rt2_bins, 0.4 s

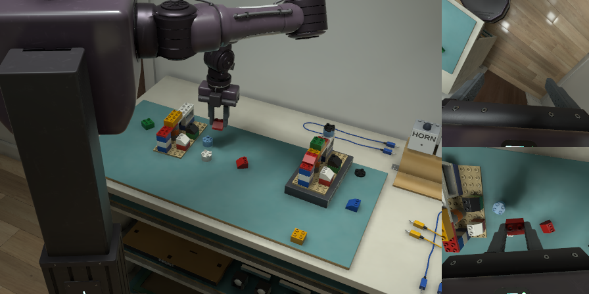R 353 -328 118, 0 0 -100, -32 -95 0, 30. L 432 352 456, 0 0 -100, 0 100 0, 110. Base. Camera -922 -262 991, 80 -5 -60, -5 -100 1

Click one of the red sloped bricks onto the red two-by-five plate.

0 136 208 152 127 127 108 254 128 128 128 128 128 128 0 128 128 128
